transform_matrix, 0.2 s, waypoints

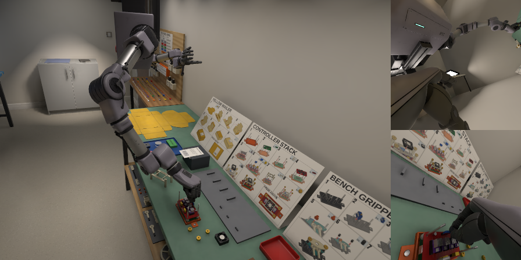R 203 -629 67, 7 -26 -96, 91 -38 17, 0, tips 13 42 124, 21 50 126, 5 44 68, -12 41 61, -27 38 55. L 359 107 498, 74 -64 18, 66 65 -39, 96, tips 15 12 123, 26 -105 124, 5 -106 125, -16 -106 122, -40 -102 103. Base. Camera 7 -1305 727, 24 87 -44, 97 -23 7
right matrix: 0.409 0.910 0.066 0.203 0.887 -0.379 -0.264 -0.629 -0.215 0.166 -0.962 0.067; gripper: 0.000; thumb: 0.013 0.042 0.124; index: 0.021 0.050 0.126; middle: 0.005 0.044 0.068; ring: -0.012 0.041 0.061; little: -0.027 0.038 0.055
left matrix: -0.132 0.655 0.744 0.359 -0.409 0.647 -0.643 0.107 -0.903 -0.389 0.183 0.498; gripper: 0.096; thumb: 0.015 0.012 0.123; index: 0.026 -0.105 0.124; middle: 0.005 -0.106 0.125; ring: -0.016 -0.106 0.122; little: -0.040 -0.102 0.103
base: 0.000 0.000 0.000

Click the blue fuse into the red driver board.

right matrix: 0.413 0.908 0.066 0.201 0.885 -0.383 -0.264 -0.630 -0.214 0.168 -0.962 0.075; thumb: 0.016 0.045 0.123; index: 0.021 0.047 0.124; middle: 0.005 0.044 0.069; ring: -0.012 0.040 0.063; little: -0.027 0.038 0.057
left matrix: -0.132 0.655 0.744 0.359 -0.409 0.647 -0.643 0.107 -0.903 -0.389 0.183 0.497
